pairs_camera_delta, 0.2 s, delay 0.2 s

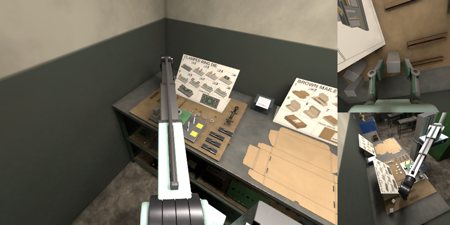R -19 -207 1263, 0 72 69, -73 48 -49, 50. Base. Camera 792, 0 -72 -70

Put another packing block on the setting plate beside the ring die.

position x=+0 y=+1 z=+1 grip=-31
